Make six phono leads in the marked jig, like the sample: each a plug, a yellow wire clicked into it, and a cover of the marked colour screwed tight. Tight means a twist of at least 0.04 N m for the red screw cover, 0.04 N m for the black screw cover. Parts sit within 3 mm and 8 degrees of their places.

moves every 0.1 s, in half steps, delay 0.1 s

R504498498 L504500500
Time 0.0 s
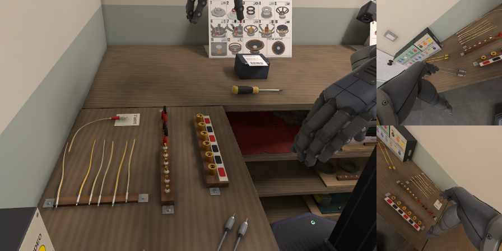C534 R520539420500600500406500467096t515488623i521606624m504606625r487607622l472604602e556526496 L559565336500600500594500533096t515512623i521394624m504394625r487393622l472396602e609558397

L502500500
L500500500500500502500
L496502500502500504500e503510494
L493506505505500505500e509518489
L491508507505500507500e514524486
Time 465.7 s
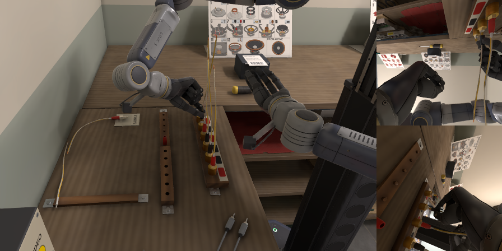C534 R514604420578561485519500598000t515537624i516558625m507545563r490543556l478541551e495529459 L544575418454454576461434436000t515459623i522449626m504450625r488449622l473447609e620584317

R502512502
R502508500
R502506500500508500500
R503506506500544500500
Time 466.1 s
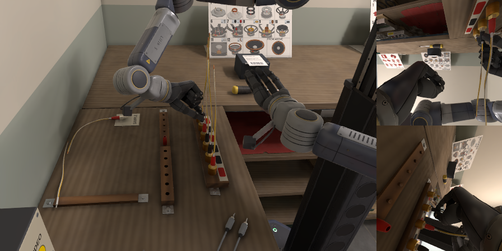C534 R514607420577561484520500598000t515537624i516559625m507545563r490543556l478541551e495531459 L544575418454454576461434436000t515459623i522449626m504450625r488449622l473447609e620584317

R506504513500582502500
R508502515500600502500
R512502513500604500500
R513502510498606500500
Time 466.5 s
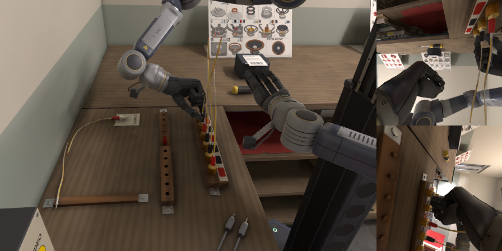C534 R514607421555562444571500570000t513537624i516559626m507545563r490543556l478541551e500533479 L544575418454454576461434436000t515459623i522449626m504450625r488449622l473447609e620584317

R515502506500606500500t504508498i501491497
R517502504500604500500
R516502502500604500500
R516502498500604500500
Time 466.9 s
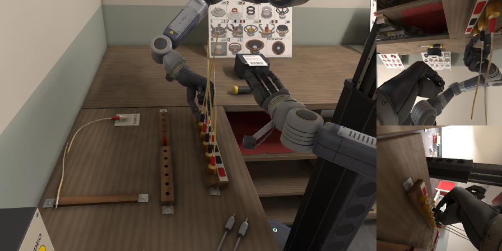C534 R515607421499562421600501499000t513537624i516558625m507545563r490543556l478541551e524534508 L544575418454454576461434436000t515459623i522449626m504450625r488449622l473447609e620585317

R513500494500604500500
R513500492500600500500t505509497
R511500491500594500500
R505500493498564500500
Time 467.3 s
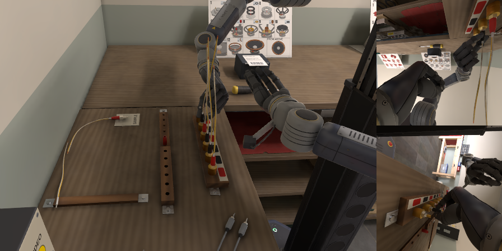C534 R516607421445562443572501431000t514537624i516558625m507545563r490543556l478541551e555535522 L544575419454454576461434436000t515459623i522449626m504450625r488449622l473447609e620585317

R502500498498526498500
R500502500500506498500
hold
hold
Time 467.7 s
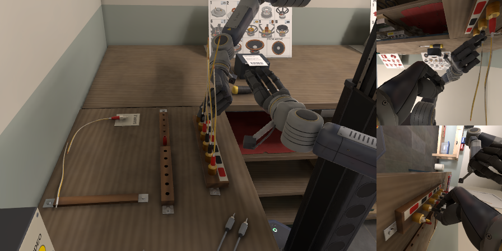C534 R516607421435561455557500418000t515537624i516558625m507545563r490543556l478541551e565536523 L544575418454454576461434436000t515459623i522449626m504450625r488449622l473447609e620585317

hold
R500500500t503506499i501495499
R498500500500494500500t501501500i500499500
R497500504500460500500t500499500i500501500e451486498
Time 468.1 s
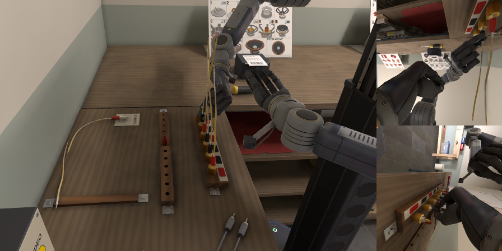C534 R516607421436561454558500418000t515537624i516559626m507545563r490543556l478541551e565536523 L544575418454454576461434436000t515459623i522449626m504450625r488449622l473447609e620585317

R491500507502422500500t500498500i500502500
R487500506500404500500t500497500i499503500
R484500504500398500500t500497500i499503500
R486498500500396500500t500497500m500500502r500499501l500499501
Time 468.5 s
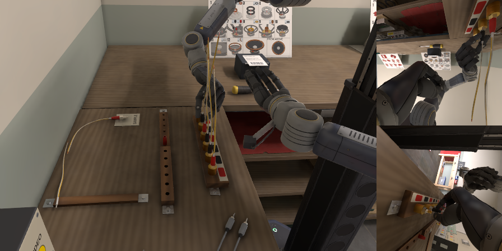C534 R516607422471561427593500463005t514534624i515562626m507545563r490543556l478541551e547533520 L544575419454454576461434436000t515459623i522449626m504450625r488449622l473447609e620584317

R486496498500398500500m500501504r500499502
R487498496500398500500t501498500m500499506r500498506l501498505
R489498491502396500500m500499503r500499504l501499504
R491498489502396500500m499498505r500499506l501498504
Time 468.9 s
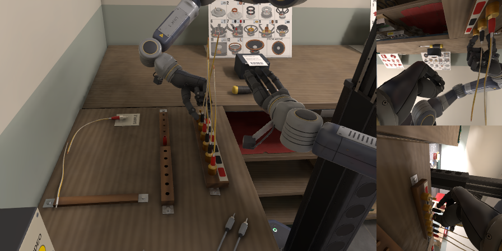C534 R514607422531561427592500539008t515531624i515563626m507545568r490541560l478539554e516534501 L544575418454454576461434436000t515459623i522449626m504450625r488449622l473447609e620584317

R492498487500398500500m499499505r500499505l501499503
R494498485500398500500m500500505r500499503
R496498484500402502500r500500502
R499498490502436502500l500501501
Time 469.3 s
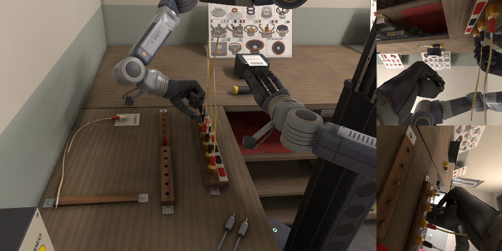C534 R514607421573561470538500592008t515531624i515564626m506543573r490540565l479538558e497533471 L544575418454454576461434436000t515459623i522449626m504450625r488449622l473447609e620584317

R501498496502476500500
Rl500501501
hold
hold
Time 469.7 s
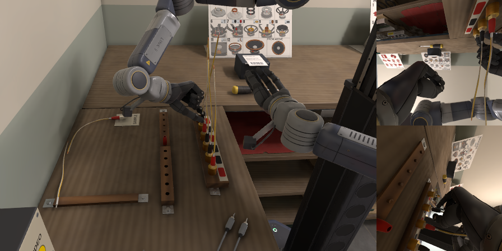C534 R514607420577561485520499598008t515531624i515563626m507544574r490540566l478539559e495533459 L544575418454454576461434436000t515459623i522449626m504450625r488449622l473447609e620584317

hold
Rt500505500i501494500
R504500501498498502500
Rt500505500i501493500
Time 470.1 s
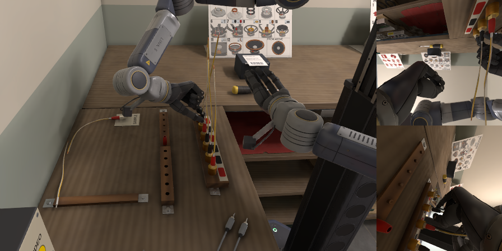C534 R514607420577561485520500598004t515533625i516561626m507544574r490540566l478539559e495533459 L544575418454454576461434436000t515459623i522449626m504450625r488449622l473447609e620584317

R502500502500508500500t500505500i501493500
R505502505500544500500t500504499i500495498
R507504511500582500500t501508497i501491496m500500497r500500497l501500498e530506607
R510502515498600500500t502509497i502491496e549504635
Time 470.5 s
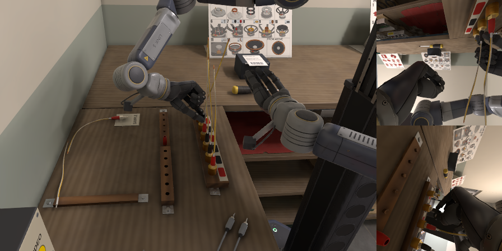C534 R514607420574562474533500595001t515535625i516558627m507544574r490540566l478539559e496533465 L544575418454454576461434436000t515459623i522449626m504450625r488449622l473447609e620584317

R512500513498602500500m500500497r500500497l501500497e570502642
R513500508500602500500m500500497r500500497
R515500506500602498500m500500497l500500498
R516500502500604500500m500500497r500500497l500500498
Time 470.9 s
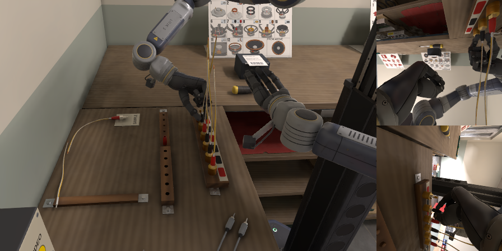C534 R515608421529562427593500537000t514535624i516557626m507544570r490540562l479539556e510534495 L544575419454454576461434436000t515459623i522449626m504450625r488449622l473447609e620584317

R516500500500604500500
R514500498498602500500i501492497m500500497r500501497l500501498
R513502494498602500500
R513502490500600500500m500500497r500501498l500501498
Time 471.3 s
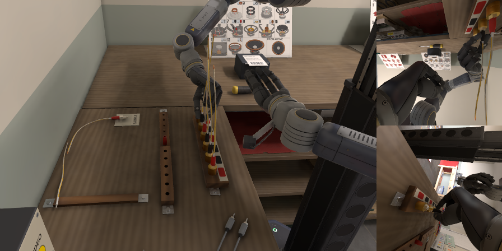C534 R516608421469561427592500461000t514535624i516557626m507544566r490541559l479540553e541535517 L544575419454454576461434436000t515459623i522449626m504450625r488449622l473447609e620585317

R511500491500594500500
R505498495500560500500t503508497m500501498r500501498l500501498
R502498498500522500500
hold
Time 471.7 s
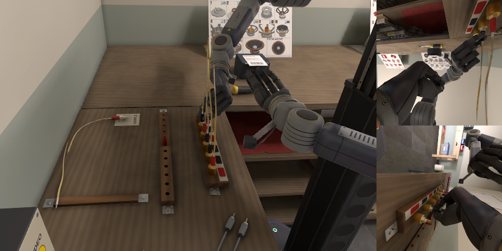C534 R516607421435561455557500418001t515535624i516557625m507545564r490542557l478541551e565537523 L544575418454454576461434436000t515459623i522449626m504450625r488449622l473447609e620585317

hold
R500500500
Rt501505499i501495499r500501500
Rt500501500i500499500r500501500
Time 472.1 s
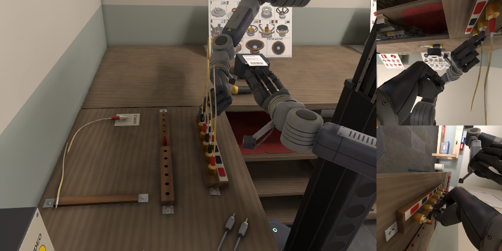C534 R516607421435561455557499418001t516535624i516557625m507545563r490542556l478542551e566537523 L544575418454454576461434436000t515459623i522449626m504450625r488449622l473447609e620585317

R500498500500488502500t500499500i500501500r500499500
R497498504502452502500t500498500i500502500r500499500
R491498507502418500500t500497500i499503500
R487498506500402498500t500497500
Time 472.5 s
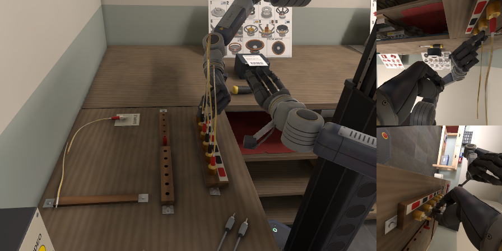C534 R516607421448561441576501435004t515533624i516559626m507545563r490542556l478542551e561535522 L544575418454454576461434436000t515459623i522449626m504450625r488449622l473447609e620585317

R484500502500398500500t500499500i499503500m500500501
R486500500500398500500m500500502r500500501l500499501
R488498498500398500500
R489498493502396500500t500499500m500500502r500500503l500499503
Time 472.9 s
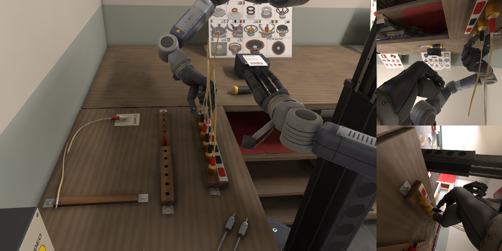C534 R515607422504561421600500505007t515532624i515563626m507545565r491542557l478541551e530535512 L543575419454454576461434436000t515459623i522449626m504450625r488449622l473447609e620585317

R491500491502396502500m499501503r500499503
R491500489500398502500m499499506l501499506
R492500487500398500500m500499504r500499506
R496500486502396500500e439488354
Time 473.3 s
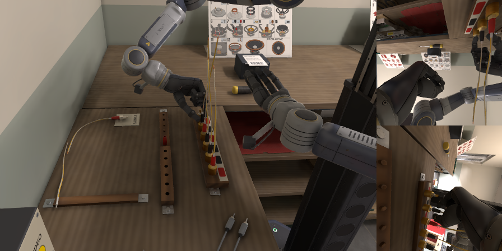C534 R514607421558561446567501574008t515531624i515563626m506544570r491541560l478540556e504535485 L544575418454454576461434436000t515459623i522449626m504450625r488449622l473447609e620584317

R499500488502406502500m500500502l500500502e459486370
R501500492502444502500r499500502
Rm500500502l500500501
Rm500500502
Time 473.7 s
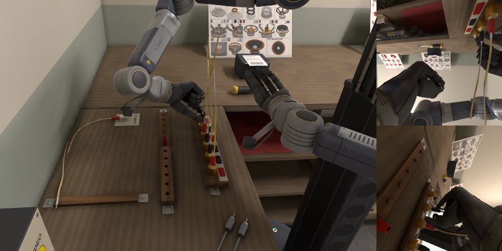C534 R514607420577562485519500598008t515531624i515563626m506544572r490540565l478539559e495533460 L544575418454454576461434436000t515459623i522449626m504450625r488449622l473447609e620584317

hold
Rm500500502
Ri501498499
Rt500504500i501493499
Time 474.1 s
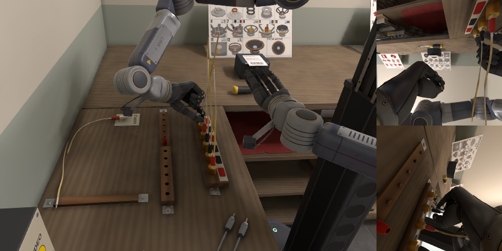C534 R514607421577562485520500598008t515531624i515563626m507544574r490540566l478539559e495533460 L544575418454454576461434436000t515459623i522449626m504450625r488449622l473447609e620584317

Ri501494500
R502500500498500500500t500504500
Ri500499500
R504502503500526500500t500503499i500496498m500500499
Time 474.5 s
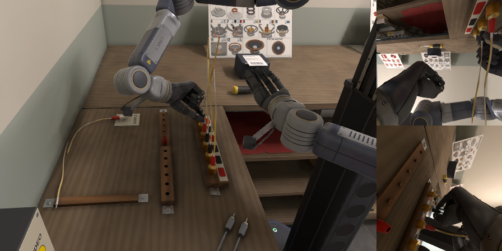C534 R514607420577562484520500598002t515534624i516558626m507544575r490540566l478539559e495533460 L544575418454454576461434436000t515459623i522449626m504450625r488449622l473447609e620584317

R507502509500568500500t500507498i501491497m500500497r500500497l501500498
R508502515500594500500t501508497
R510502515498602500500m500500497r500500497l501500497
R513500510498602500500m500500497r500500497e582504639
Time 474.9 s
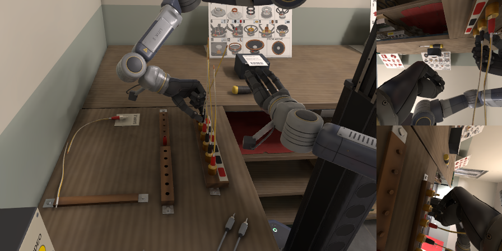C534 R514608421559562448566500575001t514535624i516557625m507544572r490540563l479539557e500534477 L544575418454454576461434436000t515459623i522449626m504450625r488449622l473447609e620584317

R515500506500602500500m500500497l501500498e601504630
R515500504500602498500t502507498m500500497r500500497l500500498e622506622
R516500500498602500500e636502606
R516502498500602500500m500500497r500501497l500501498e646502586
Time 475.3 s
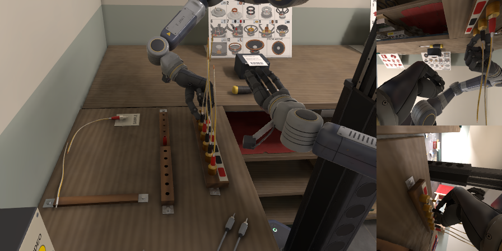C534 R515608421505561421600500506001t514535624i516557625m507544568r490540560l479540555e522535506 L544575418454454576461434436000t515459623i522449626m504450625r488449622l473447609e620585317

R516502496500602500500
R513500494500600500500m500500497r500501498l500501498
R511500491500598500500
R505500491500576502500m500500497r500501499l500501498
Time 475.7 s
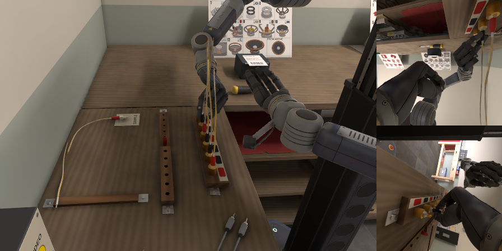C534 R516608421449562440576500435001t514535624i516557625m507544565r490541557l478541552e554536521 L544575419454454576461434436000t515459623i522449626m504450625r488449622l473447609e620585317

R500500496500536502500
hold
R498500500t502507498m500501500r500501499
hold
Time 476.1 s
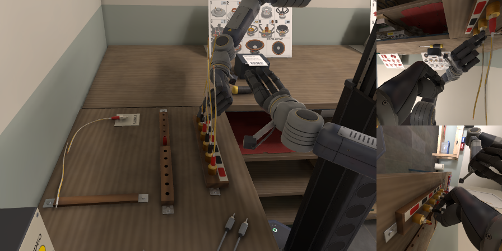C534 R516608421435561455557500418001t515535624i516557625m507545563r490541557l478542551e566537523 L544575418454454576461434436000t515459623i522449626m504450625r488449622l473447609e620585317

Rt502506499i501493498
Rt500503499i500497499
R500498500500498500500t500499500i500501500m500499500r500499501
R497498504500466500500t500498500i500502500
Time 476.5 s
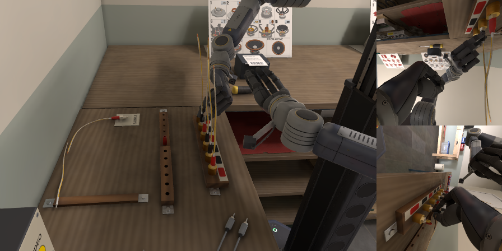C534 R516607421435561454557500418002t515534624i516557626m507545563r490542556l478542551e566537523 L544575418454454576461434436000t515459623i522449626m504450625r488449622l473447609e620585317

R493498507500424500500t500497500i500503500e404482492
R487498508500402500500t500497500e362486475
R484500504500398500500t500499500
R486500500502398500500i500502500l500500501
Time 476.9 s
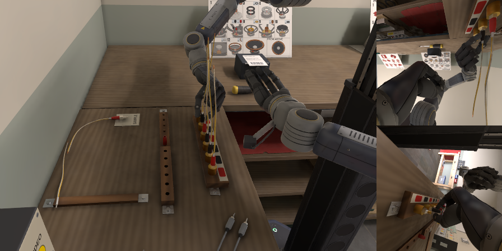C534 R516607422470561427592500462006t515531624i516560626m507544563r490541557l478542551e548534520 L544575419454454576461434436000t515459623i522449626m504450625r488449622l473447609e620585317

R488498498502398502500
R489498495500396502500i499502500m500500502r500500502
R489500491500396500500l501498503
R491500489502398500500t500499500m500499507r500499506l500499503e389490357
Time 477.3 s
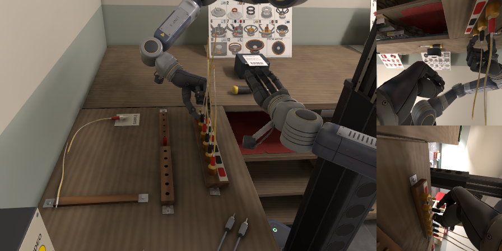C534 R515607422530561427592501538007t515531624i515563626m507544564r490541558l478541552e517534502 L544575418454454576461434436000t515459623i522449626m504450625r488449622l473447609e620585317

R492500487502398500500m499499504l501498505e411482350
R494500487500396502500m499500503r500500503
R498500486500400502500m500500502r500500502l501499504
R501500492502432502500m500500502r500500502l500500502
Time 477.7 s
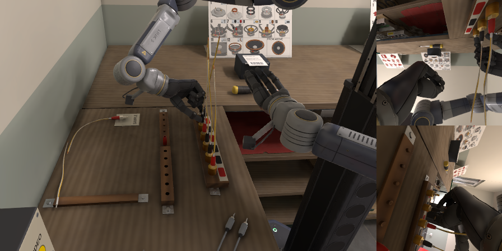C534 R514607421573561469539501592008t515531624i515563626m506543569r490540563l479539557e497532471 L544575418454454576461434436000t515459623i522449626m504450625r488449622l473447609e620585317

R502502498m500500502l500500502
R502502502500496500500m500500502r500500502
Rm500500502
Rm500500502
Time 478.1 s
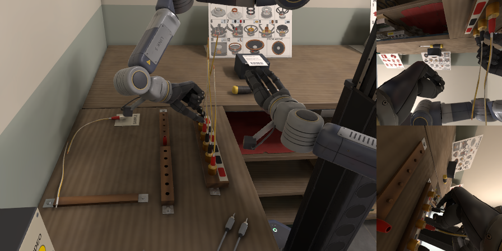C534 R514607420577561485519500598008t515531624i515563626m507543571r490540566l479539560e495531459 L544575418454454576461434436000t515459623i522449626m504450625r488449622l473447609e620585317

Rt500503501i501495500m500500503
R502498500i501494500
R502498502t500504500i501494500
Rt500506500i501494500
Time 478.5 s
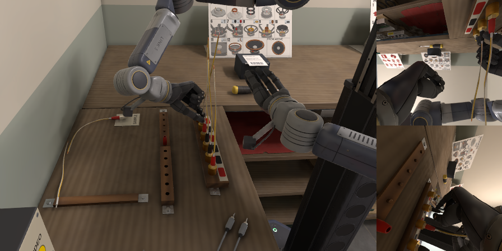C534 R514607420577561485520500598003t515533625i516559626m507543574r490540566l479539560e495532459 L544575418454454576461434436000t515459623i522449626m504450625r488449622l473447609e620585317

Rt500504500i500497500
Rt500505498i500495498m500500499r500500499
Rt501509497i501490496m500500497r500500497l500500498
Rt501509497l501500497
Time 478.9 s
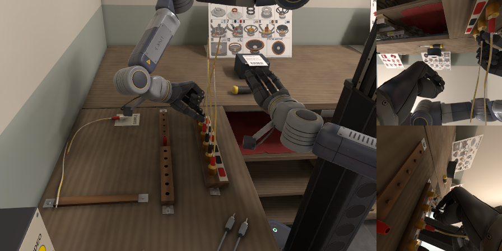C534 R514607421577561484520500598000t515535625i516557626m507543574r490540566l479539560e495531459 L544575418454454576461434436000t515459623i522449626m504450625r488449622l473447609e620585317

Rt501510497i502490497m500500497r500500497
R502502500m500500497r500500497l501501497
R502502502500506500500m500500497
R503502508500542502500m500500497r500500497l500500498
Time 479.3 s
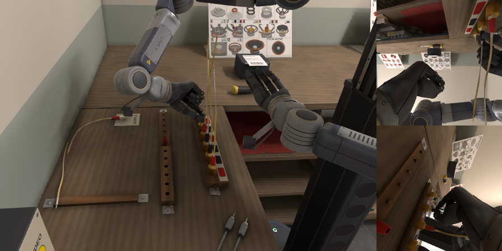C534 R514607421577561484520500598000t515535624i516557626m507543570r491540562l479540556e495532459 L544575418454454576461434436000t515459623i522449626m504450625r488449622l473447609e620585317

R507502511500582502500m500500497r499500497l500500498
R510502515498600500500
R512502513498604500500m500500497r500501498l500501498e568504641
R513502508500604500500e585500634
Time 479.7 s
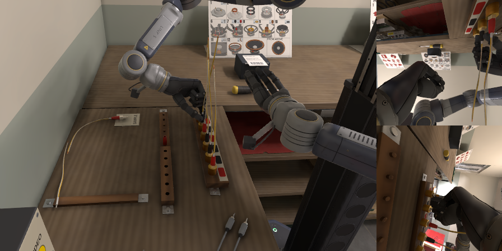C534 R515607421555562443572501570000t514535624i516557626m507543567r490540559l479540553e501533479 L544575418454454576461434436000t515459623i522449626m504450625r488449622l473447609e620585317

R515502506500604500500
R515502504500604500500t504509497m500501498r499501499l500501499
R514502500500602500500
R516502498500602500500
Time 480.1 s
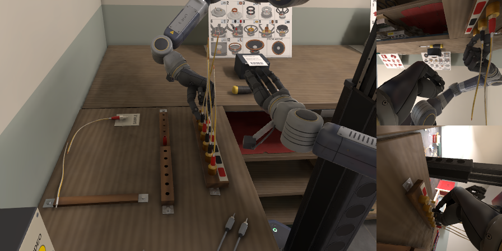C534 R515608421499562421600500499000t514535624i516557626m507544564r490541557l478541552e523533508 L544575418454454576461434436000t515459623i522449626m504450625r488449622l473447609e620584317

R514502496500604500500m500501499r500501499l500501499
R513502492500604500500
R511502493500596500500
R505500495500560500500
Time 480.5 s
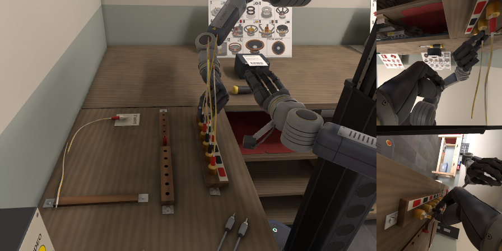C534 R516608421445561444571500430001t514535624i516557626m507545563r490542556l478542551e555534522 L544575418454454576461434436000t515459623i522449626m504450625r488449622l473447609e620585317

R500500500500522500500
R498502500
hold
hold
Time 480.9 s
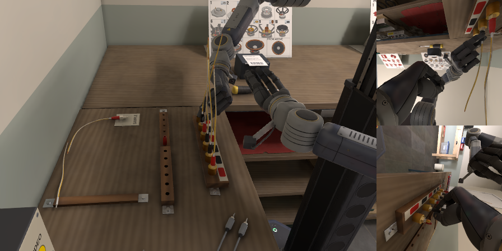C534 R516607421435561454557499418001t515535624i516557626m507545563r490542556l478542551e565536523 L544575418454454576461434436000t515459623i522449626m504450625r488449622l473447609e620585317

Rt502506499i501493498
R500500502500494502500t500501500i500498500
R497500504500460502500t500499500i500501500
R491500507502422500500t500498500i500502500
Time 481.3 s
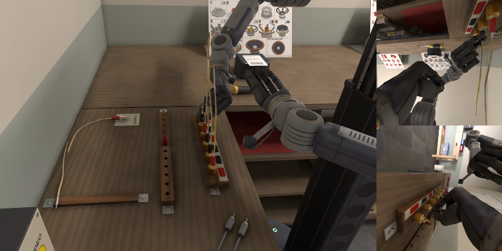C534 R516607421438561451562500421002t515535625i516558627m507545563r490542556l478542551e565536523 L544575418454454576461434436000t515459623i522449626m504450625r488449622l473447609e620585317

R487500508502402500500t500497499i500503499
R484500504500398500500t500495499i499506499m500500501r500500501l500500501
R486498500500398500500t500497500m500499505r500500503l501498503
R488498498500398500500i499503500m500499504r500499503l501497504
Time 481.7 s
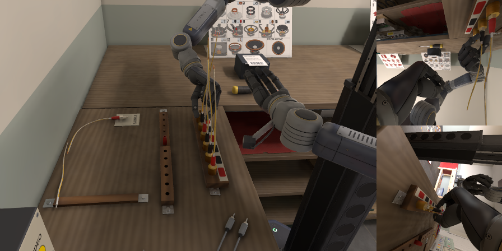C534 R515607422486561422598500482008t515530624i516563626m507545563r490542557l478542552e539534517 L544575419454454576461434436000t515459623i522449626m504450625r488449622l473447609e620585317

R489498495502396502500m500500505r500498507l500499503
R491500491502396502500i500499500m499501504r500499505l500500502
R491500489500396500500m499501504l500500502
R492500487500396500500m500500502r500500502e415496351
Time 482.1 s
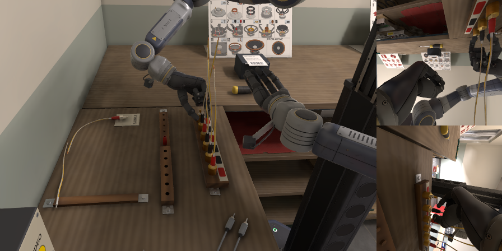C534 R514607422544561435582501557010t515530624i515564626m506545570r490541563l478540555e510533494 L544575418454454576461434436000t515459623i522449626m504450625r488449622l473447609e620584317

R496500486500396502500m500500502r500500502l500500502e435488351
R498500486502402502500m500500502
R501500490502436500500r500500501l500500502
R501500496500476500500
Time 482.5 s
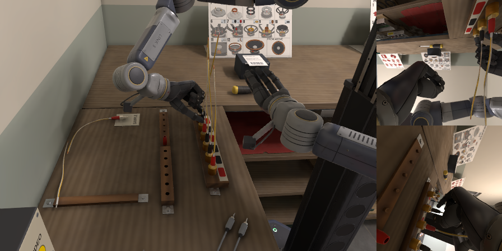C534 R514607420577561481524500597010t515530624i515564626m506545572r490541565l478540558e495532463 L544575418454454576461434436000t515459623i522449626m504450625r488449622l473447609e620584317

Rm500499501l501500501
Rl501499501
Rm500499501
R502498500
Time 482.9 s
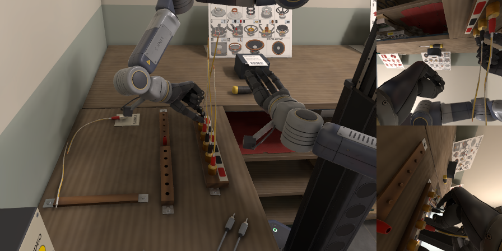C534 R514607421577561484519500598009t515530624i515564626m506544573r490540566l479539559e495532459 L544575418454454576461434436000t515459623i522449626m504450625r488449622l473447609e620584317

R504498500m500500501
R504498501
hold
hold
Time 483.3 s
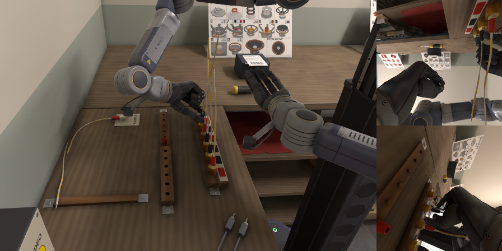C534 R514607421577561484519500598009t515530624i515564626m506544574r490540566l479539560e495532460 L544575418454454576461434436000t515459623i522449626m504450625r488449622l473447609e620584317

hold
Rt500503500i500496500
Rt500505500i500494500
R502500500i500494500
R502502500500506502500t500504500i501494500
